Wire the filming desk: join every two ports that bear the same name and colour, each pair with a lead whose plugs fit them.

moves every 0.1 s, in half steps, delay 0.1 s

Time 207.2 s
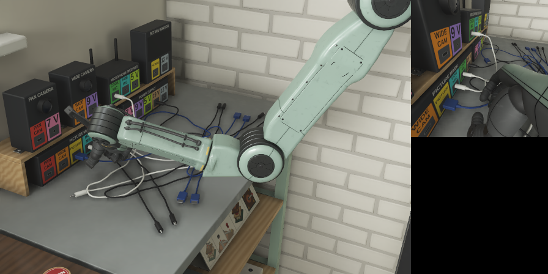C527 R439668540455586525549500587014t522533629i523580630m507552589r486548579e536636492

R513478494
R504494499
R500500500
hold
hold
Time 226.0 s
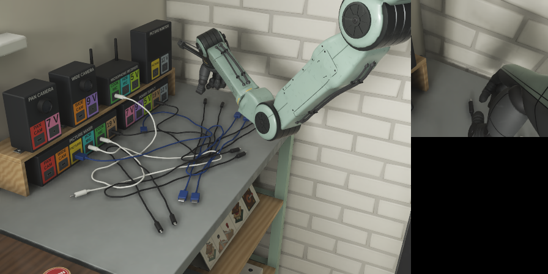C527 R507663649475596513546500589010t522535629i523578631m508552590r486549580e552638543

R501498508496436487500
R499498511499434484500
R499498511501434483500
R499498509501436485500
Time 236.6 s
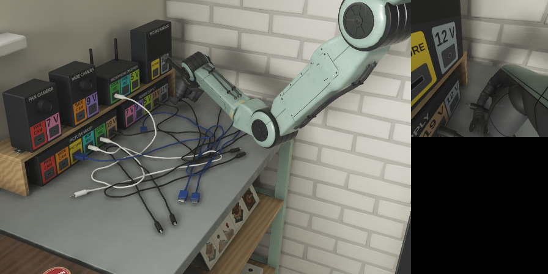C527 R483673648454586524547500588000t523542628i525567631m508554576r486551567e550641538

Rt500505498i500495497
R500498500t501505498
Ri501495498
R492498503502498499500
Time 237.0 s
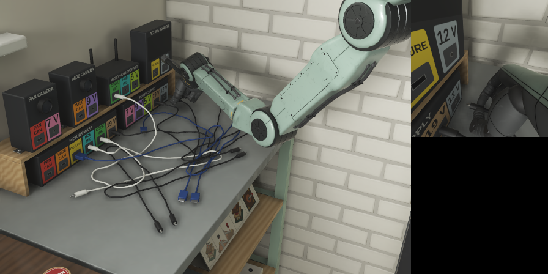C527 R483673648454585524547500588000t523542628i525567631m508554575r486551567e549640538

R483498506502496499500
R480498509500496500500
R482500508500498500500
R485500507
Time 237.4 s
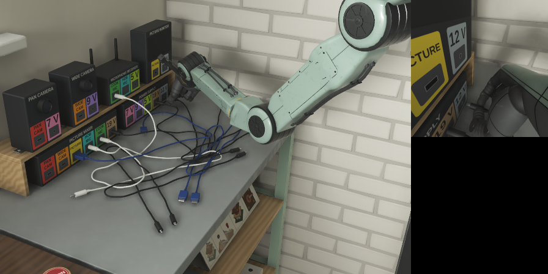C527 R479673650454585524545500589000t523542628i525567631m508554575r486551567e548639539

R489500506
R493500504
R494500502
Rt501506498i501494497
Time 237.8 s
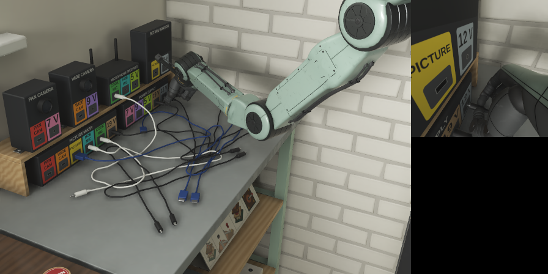C527 R477673651454585524545500589000t523542628i525567631m508554575r486551567e546637541

Rt501507497i501493496
Rt502508496i502492495
Rt502510496i502491495
Rt502511495i502489494m500500501
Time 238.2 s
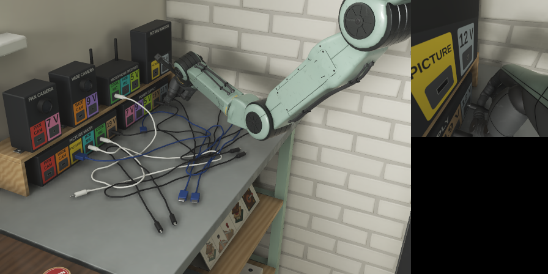C527 R477673651454585524545500589000t523542628i525567631m508554575r486551567e546637541

Rt503519489i504482488m500499502r500500501
R498498501500504500500t504528483i506474481
R496498501t504528482
R495498504500504500500t505529482i507473480m500501499
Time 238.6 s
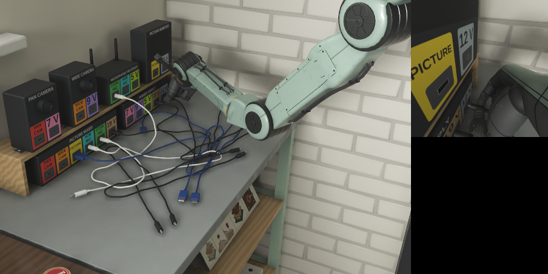C527 R477673651454585525547499588000t523543629i525566631m508553577r486551568e545637541

R493498504501506502500
R491496503500510500500r500500499
R487496506500512500500
R484498509500512500500
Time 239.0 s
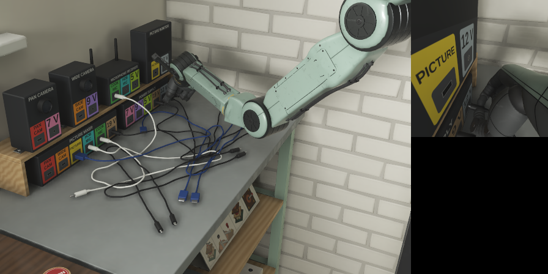C527 R477673651455585527551500586000t522543629i524566632m508554576r486551568e544636541

R482498510500508500500
R483498512500504500500
R481500513t506528481i507473478
hold
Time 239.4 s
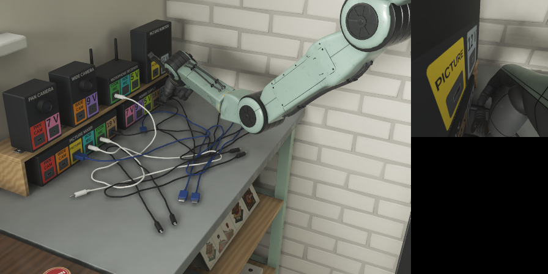C527 R475673652457585529555500583000t521543629i524566632m508554576r486551567e541633542

hold
hold
R492502507
R497502503
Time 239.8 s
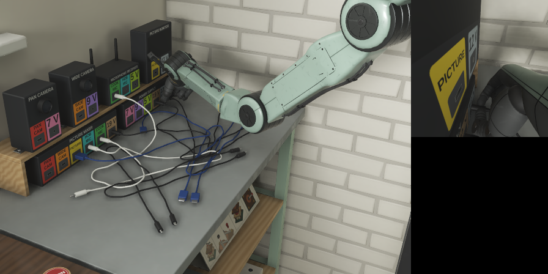C527 R475673652457585529555500583000t520543628i524566632m508554576r486551567e541633543

R499504503
R501504502
hold
R501504502
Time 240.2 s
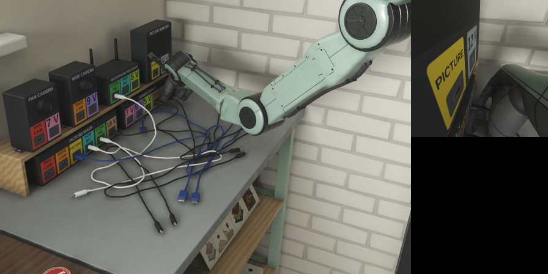C527 R475673652456585529555500583000t520543628i524566632m508554576r486551567e541634542

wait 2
R499504503t503515492i503485490
R497502503t499500500i500499500
R495502504t500499500i499500500
Ri499501500
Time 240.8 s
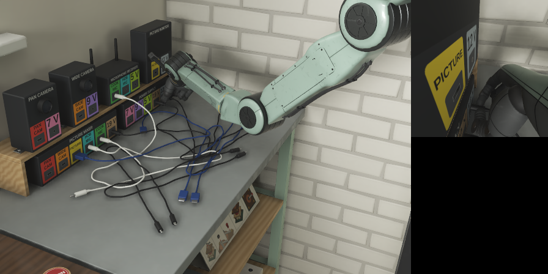C527 R475673652457585529555500583000t520542629i525566632m508554576r486551567e541634542

R500504500t501499500i500502500
R509504495t501499500i500502500
R521500489t501495500i499506500m500500501r500500501
R532494483t501492501i499510499m500499506r500498506
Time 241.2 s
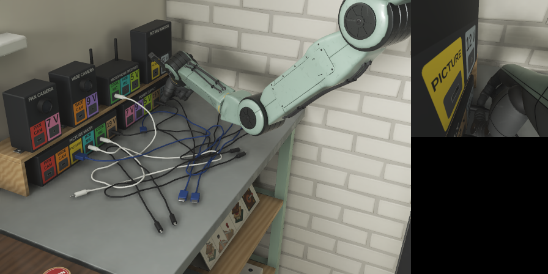C527 R476673651457585529556500583001t521541628i525568632m508554576r486551567e542634542

R542480480t501492501i499507499m500500507r500497508
R546464478t501498500i500503499m500500507r500497508
R540458480t501502499i500499499m500500507r500499507
R527462487t500504499m500499506
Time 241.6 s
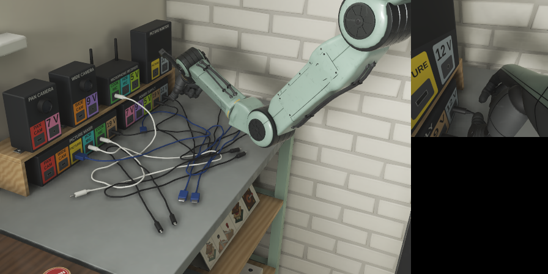C527 R485667647457585529556500583012t522534629i524576631m508554583r487548576e548640537

R513476494t500503500m500499505
Rm500500502r500500501
Rm500500501r500500501
Rm500500501
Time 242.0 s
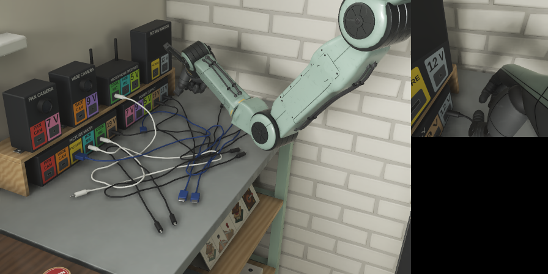C527 R488663646457585529556500583008t522537629i524575630m508553589r487548579e549641536

R502496499500502500500t500498500i500502500
R513486496500506500500
R525474492500514500500
R538472487500530500500
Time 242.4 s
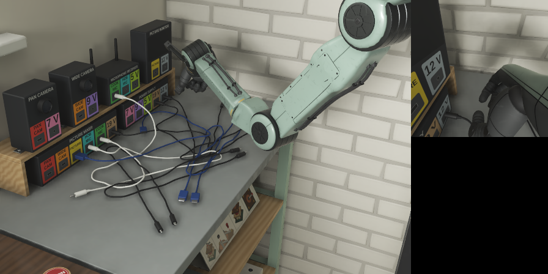C527 R490661645458585531558500581010t522536629i524577630m508553590r487548580e549641536

R545476483500546500500
R547486484500556500500
R550494485500562500500
R551502487499564498500
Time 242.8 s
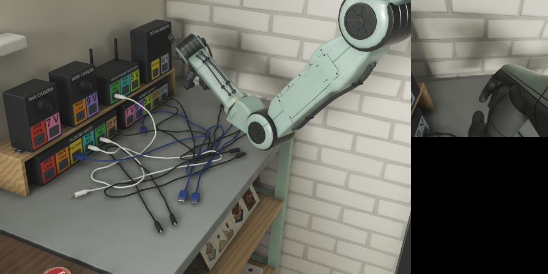C527 R500657642470585544583500556010t522536629i524577631m508553590r487548580e547641535

R549508490499564498500
R549514490499566498500
R547520491499564498500
R540524493499556498500
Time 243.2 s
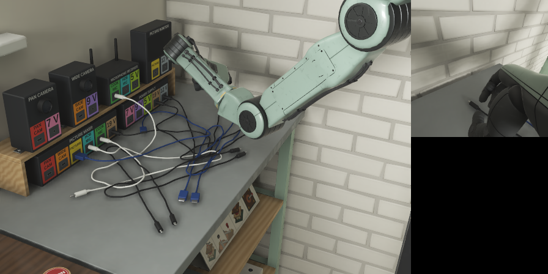C527 R512659640494585553599500510010t522536629i524577631m508553590r487548580e541635540

R533528497500546500500
R523530501498528501500
R515528501498512501500
R506518500
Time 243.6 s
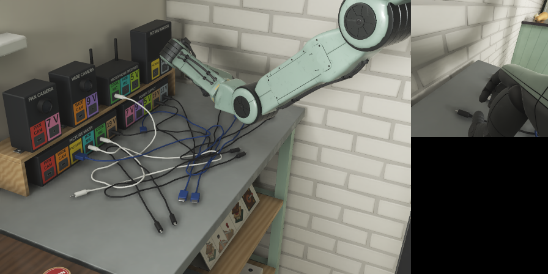C527 R519665640509585552598500482010t522536629i524577631m508553590r487548580e538628546

hold
R500500500
hold
R501500502
R501506510
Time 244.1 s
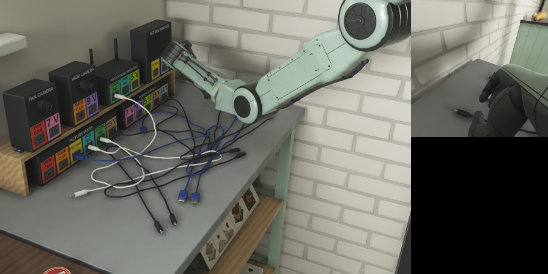C527 R520667640510585552598500481010t522536629i524577631m508553590r487548580e538628546

R504516520
R506526530
R508532535
R508536529
